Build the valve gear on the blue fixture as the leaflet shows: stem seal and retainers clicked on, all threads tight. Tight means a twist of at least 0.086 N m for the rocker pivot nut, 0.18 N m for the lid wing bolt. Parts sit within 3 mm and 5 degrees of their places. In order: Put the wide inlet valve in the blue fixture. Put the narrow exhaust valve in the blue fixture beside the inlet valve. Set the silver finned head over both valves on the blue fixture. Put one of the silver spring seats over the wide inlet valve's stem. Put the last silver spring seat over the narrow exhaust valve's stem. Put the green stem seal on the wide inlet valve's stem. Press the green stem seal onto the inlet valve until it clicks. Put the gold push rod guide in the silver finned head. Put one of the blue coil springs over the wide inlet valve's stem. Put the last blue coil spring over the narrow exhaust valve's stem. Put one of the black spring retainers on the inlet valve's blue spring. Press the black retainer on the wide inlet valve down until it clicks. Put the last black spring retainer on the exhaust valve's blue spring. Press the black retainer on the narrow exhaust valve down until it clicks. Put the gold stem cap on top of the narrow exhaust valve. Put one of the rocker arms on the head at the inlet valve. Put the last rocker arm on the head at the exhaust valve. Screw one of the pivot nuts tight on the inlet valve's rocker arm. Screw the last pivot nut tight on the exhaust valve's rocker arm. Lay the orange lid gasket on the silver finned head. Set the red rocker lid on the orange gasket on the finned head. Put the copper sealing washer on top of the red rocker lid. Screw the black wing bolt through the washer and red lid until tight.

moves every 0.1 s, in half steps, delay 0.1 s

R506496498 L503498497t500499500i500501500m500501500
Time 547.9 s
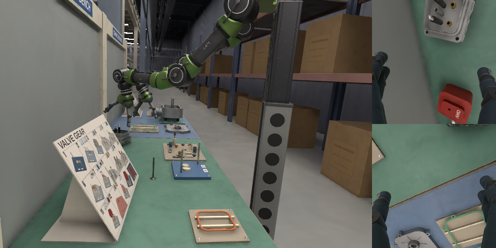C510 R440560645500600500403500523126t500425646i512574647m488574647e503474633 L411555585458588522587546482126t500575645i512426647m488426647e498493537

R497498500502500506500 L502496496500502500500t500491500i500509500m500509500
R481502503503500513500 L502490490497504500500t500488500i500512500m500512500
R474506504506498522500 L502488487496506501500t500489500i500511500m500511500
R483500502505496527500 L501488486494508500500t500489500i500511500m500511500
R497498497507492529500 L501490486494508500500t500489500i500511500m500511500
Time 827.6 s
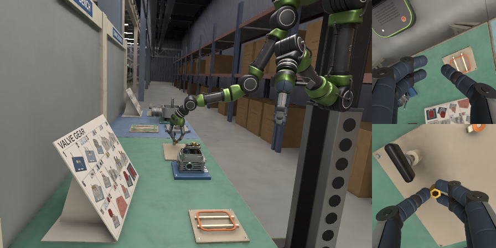C510 R493587606500600500598500480006t500487646i512510647m488510647e591499600 L578522441500600500461500408020t500519645i512482646m488482647e652506495

R523444416500484500500
R530436391500480500500
R534434372499476498500
R536434362499474498500t500505498
R538438358499474498500t500506498i500494498m500496499
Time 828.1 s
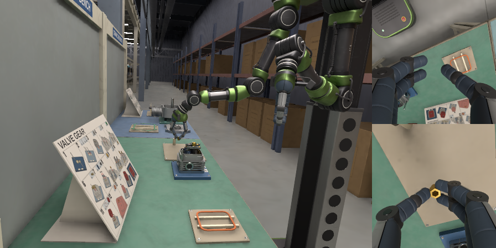C510 R497577590500600500600500490006t500487646i512510647m488510647e599502596 L578522441500600500462500408020t500519645i512482646m488482647e652506495

R538440355499472498500
R539444357499472498500
R538446355499472498500
R540448354497472500500
R538452352497472500500
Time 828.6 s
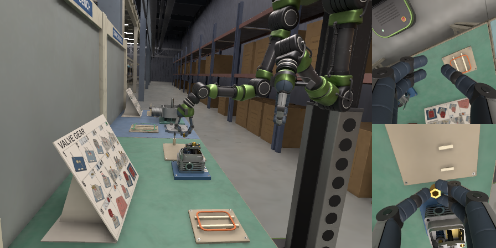C510 R505565560500600500599500510006t500487646i512510648m488510647e604503590 L578522441500600500461500408020t500519645i512482646m488482647e652506495

R538460352498472501500
R536472362500474500500
R532492387500478500500
R524508418499484498500
R515514453
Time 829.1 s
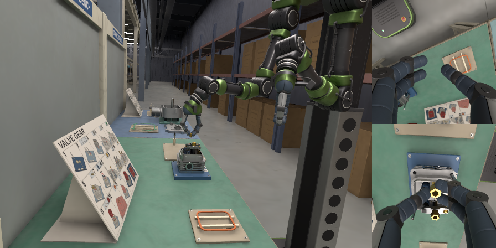C510 R513558531500600501596500529006t500487646i512510648m488510647e603501583 L578522440500600500461500408020t500519645i512482646m488482647e652506495

hold
hold
hold
hold
hold
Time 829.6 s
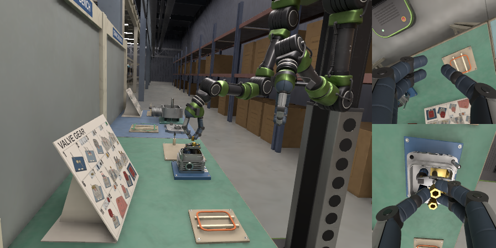C510 R514560525500600500595500532006t500487646i512510648m488510647e602501580 L578522441500600500461500408020t500519645i512482646m488482647e652506495

hold
R501500504
hold
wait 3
R503506503
R503512503
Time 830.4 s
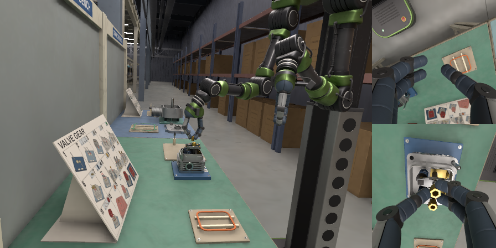C510 R514560525500600500595500532006t500487646i512510648m488510647e602501581 L578522441500600500461500408020t500519645i512482646m488482647e652506495

R503520503
R501520502
R501514502
hold
hold
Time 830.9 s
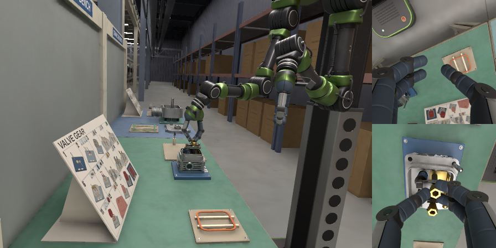C510 R514564525500600500595500532006t500487646i512510647m488510647e602501581 L578522440500600500462500408020t500519645i512482646m488482647e652506495

R503500503500542500500i500494497m500495498
R503500503500584500500m500494498
R501500504501622502500
R500500503501636502500m500495498
R500500503501644502500m500496498
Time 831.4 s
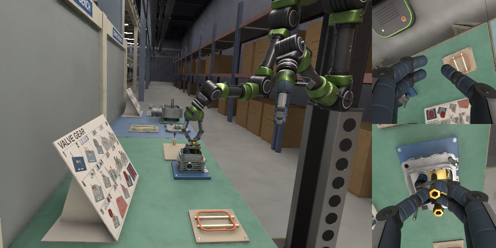C510 R514564526501600499600499497005t500486646i512509647m488509647e600500578 L578522441500600500462500408020t500519645i512482646m488482647e652506495

R500500503501646502500
R501498504501646502500
R503498503501646502500
R501498502503646500500
R501498502502646499500
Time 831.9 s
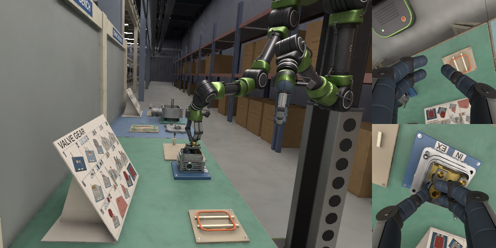C510 R514564526500600499550499413005t500487646i512509647m488510647e589491566 L578522440500600500461500408020t500519645i512482646m488482647e652506495

R501498502502646499500
R503498503499646498500
R503498503499646498500
R501498502499646498500
R501498502499646498500
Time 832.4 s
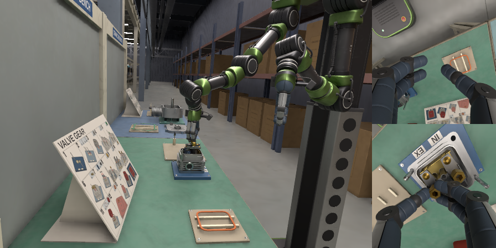C510 R515564526499600500451500413005t500487646i512509646m488510646e572475558 L578522440500600500461500408020t500519645i512482646m488482647e652506495

R501498502499648498500
R501498502497648500500
R501498502497648500500
R501498502496648501500
R501498502496648501500
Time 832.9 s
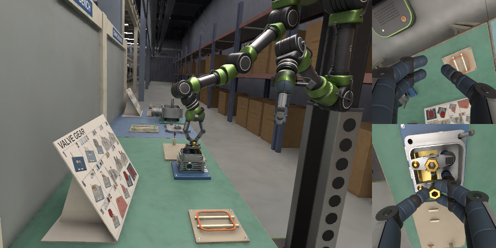C510 R515564526499600502400499497005t500486646i512509646m488509646e567476564 L578522440500600500462500408020t500519645i512482646m488482647e652506495

R500498500496648501500
R500498500496648501500
R500498500496648501500t500508497i500496499
R500498503496648501500
R500498503497648503500
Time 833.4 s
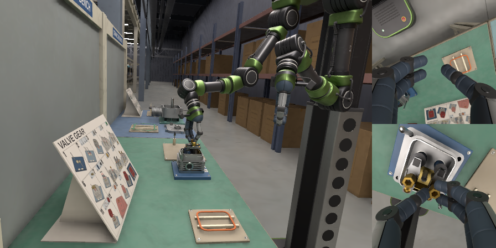C510 R515564525500600502447498585005t500486646i512509646m488509646e582491576 L578522440500600500462500408020t500519645i512482646m488482647e652506495

R500498503497646503500
R500498503498644504500
R500498503497638505500
R498496501497610505500
R500496500497566505500
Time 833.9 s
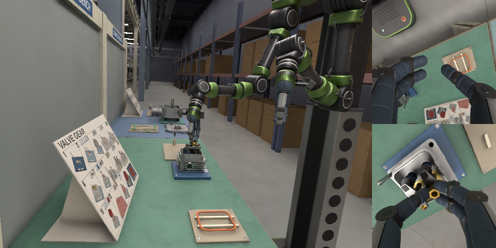C510 R515564525502600502544498590005t500486646i512508647m488509646e597499582 L578522440500600500462500408020t500519645i512482646m488482647e652506495

hold
hold
R501496502498502501500
hold
hold
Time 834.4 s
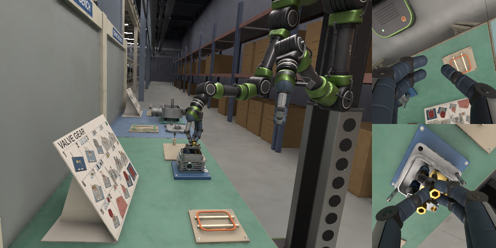C510 R514564525500600500568500573005t500487646i512509647m488510647e600501582 L578522441500600500461500408020t500519645i512482646m488482647e652506495

R501498502t500505498i500497499m500497499
Rt500502500i500499500m500499500
Rt500499500i500501500m500501500
Rt500498500i500502500m500502500
R501498502t500496500i500504500m500504500
Rt500495500i500506500m500505500
Rt500497499i500507499m500506499
hold
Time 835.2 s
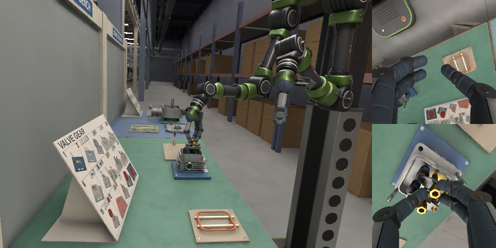C510 R514564525500600500568500573016t500482646i512514647m488514647e601501583 L578522441500600500461500408020t500519645i512482646m488482647e652506495

Ri500502500m500502500
hold
R501498502500490500500
R503496503500454500500
R504492502500412500500t500501500
R504492502500378500500
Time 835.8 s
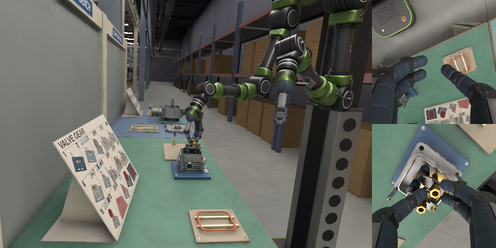C510 R514564525500600500564500577019t500481645i512517647m488517647e600501582 L578522441500600500461500408020t500519645i512482646m488482647e652506495

R503494500500364500500
R500496500497358500500
R500496500499356498500
R503496500497356497500
R503496500499356498500
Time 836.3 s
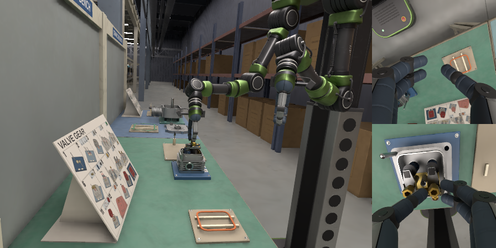C510 R515563526499600501477499597018t500482645i512517647m488517647e588495580 L578522441500600500461500408020t500519645i512482646m488482647e652506495

R504496502500358497500
R503496503500358497500
R504496505500358497500
R504496505500356497500
R505496503502356499500
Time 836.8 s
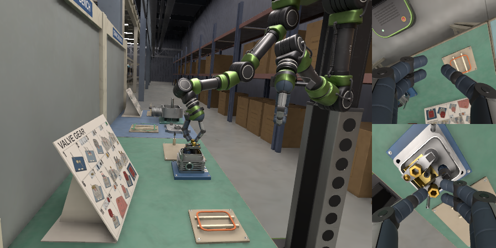C510 R514563526499600500405499532018t500482645i512517647m488517647e572482570 L578522441500600500461500408020t500519645i512482646m488482647e652506495

R504496505503356500500
R504496505503356500500
R503496503503356500500
R503496503503356500500
R503498503503356500500
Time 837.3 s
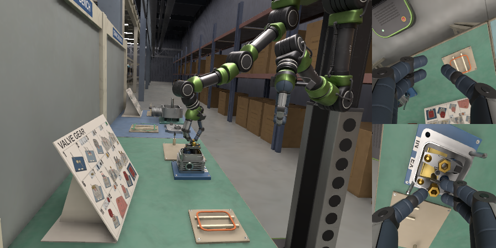C510 R514563526500600499423499436018t500482645i512517647m488517647e567472559 L578522440500600500461500408020t500519645i512482646m488482647e652506495

R501498504501356502500
R501498504501356502500
R501498504501356504500
R501498504501356504500
R501498504501358504500
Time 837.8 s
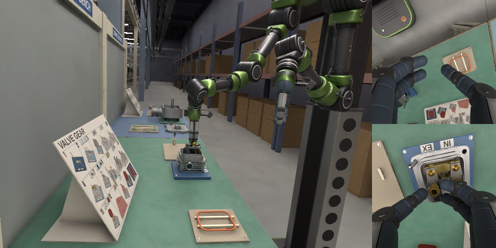C510 R514563526501600499513499401018t500482645i512517647m488517647e582485561 L578522440500600500462500408020t500519645i512482646m488482647e652506495

R500498503500358503500
R501502502500356503500
R500504500500364503500
R500504503498402504500
R498500501498446504500
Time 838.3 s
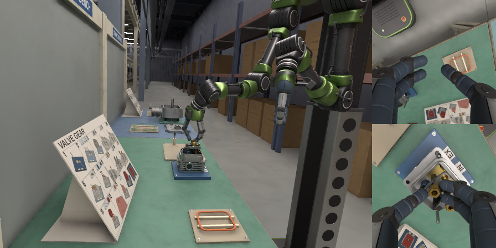C510 R515564526502600500591499459018t500482645i512517647m488517647e596497573 L578522440500600500461500408020t500519645i512482646m488482647e652506495

hold
hold
hold
hold
Rt500505500i500494500m500495500
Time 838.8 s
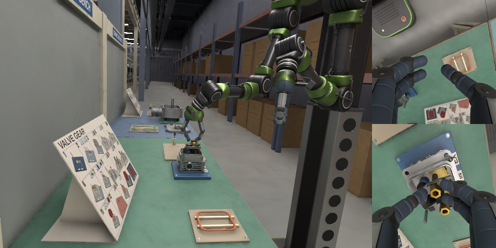C510 R514564526500600500598500481018t500482645i512517647m488517647e599499576 L578522440500600500461500408020t500519645i512482646m488482647e652506495

hold
Ri500494500m500495500
Rt500505500i500494500m500495500
Rt500499500i500494500m500495500
Rt500499500i500493499m500500499
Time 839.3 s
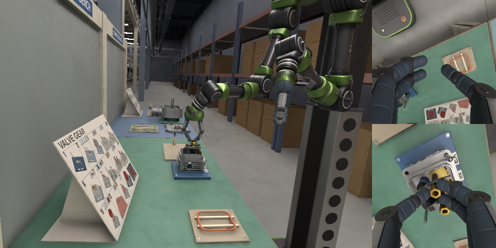C510 R514564526500600500598500481009t500486646i512512647m488513647e599499576 L578522441500600500461500408020t500519645i512482646m488482647e652506495

Rt500503499i500497498m500498499
Rt500508497i500496497m500496498
Rt500510496i500494497m500494498
Rt500508497m500495498
R501498502500524500500i500494498
R504498502500566500500m500495498
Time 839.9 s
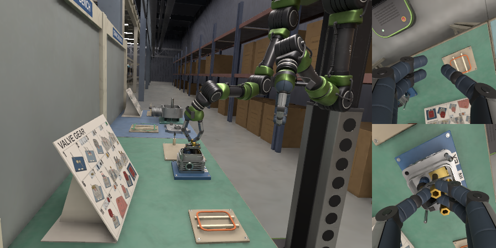C510 R514564526500600500598500481006t500488645i512510647m488511647e599499576 L578522441500600500461500408020t500519645i512482646m488482647e652506495

R504500502500608500500
R504500502500632500500t500508497i500493497m500494498
R503498503501642502500t500509497
R503498503503644500500m500494498
R503498500503644500500
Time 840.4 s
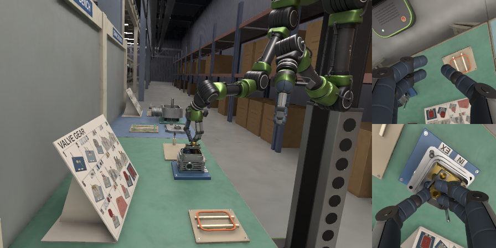C510 R514564526500600499565499424005t500487645i512509647m488510646e591493568 L578522441500600500461500408020t500519645i512482646m488482647e652506495

R503498500502644499500
R503498500502644499500
R503498503502644499500
R503498503500644500500
R503498503499644498500
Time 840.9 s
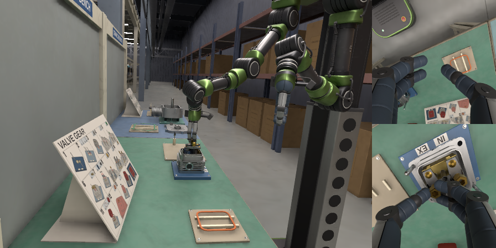C510 R515564526499600500469500405005t500487645i512509646m488510646e574478558 L578522441500600500461500408020t500519645i512482646m488482647e652506495

R503498503499644498500
R501498502499644498500
R501498502499644498500
R501498502499644498500
R501498502497644500500
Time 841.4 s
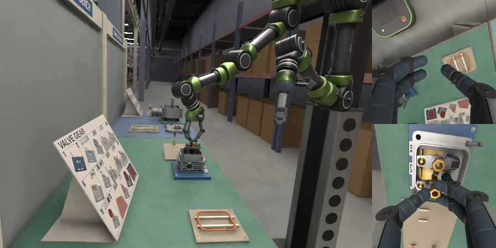C510 R515564526499600501403499475005t500487646i512509646m488510646e566472561 L578522440500600500462500408020t500519645i512482646m488482647e652506495

R501498502497644500500
R501498502497646500500
R503498503497646500500
R503498503497646500500
R501498504498644501500
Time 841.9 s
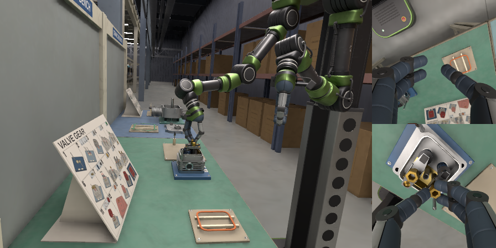C510 R515564525500600501428499569005t500487646i512509646m488510646e578488574 L578522440500600500462500408020t500519645i512482646m488482647e652506495

R501498504498644501500
R501498504497644503500
R503498503498644504500
R503498503498642504500
R501498502498620504500
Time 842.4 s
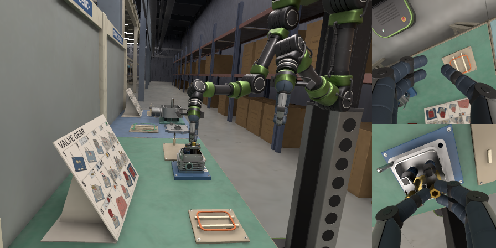C510 R514564525501600501521499598005t500487646i512509646m488510646e594498581 L578522440500600500462500408020t500519645i512482646m488482647e652506495

R501496502497578503500
hold
hold
hold
hold
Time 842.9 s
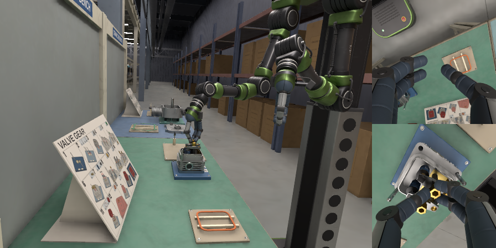C510 R514564525501600500569500573005t500487646i512509647m488510646e600501582 L578522441500600500461500408020t500519645i512482646m488482647e652506495

Rt500508497i500495499m500496499
Rt500503499i500498500m500499500
Rt500499500i500501500m500501500
Rt500498500i500502499m500502499
Rt500497499i500503499m500503499
Rt500496500i500504500m500504500
Rt500496500i500506500m500505500
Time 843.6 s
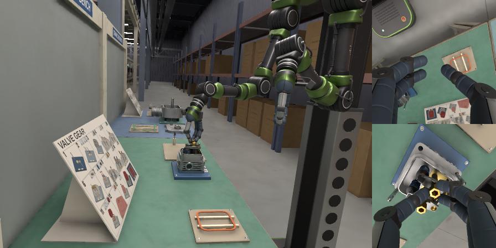C510 R514564525500600500569500573011t500484645i512512647m488513646e600501582 L578522441500600500461500408020t500519645i512482646m488482647e652506495

Rt500498500i500506500
R501500502500496500500i500503500m500502500
R503496503500462500500
R503494503500420500500
R503492503500382500500
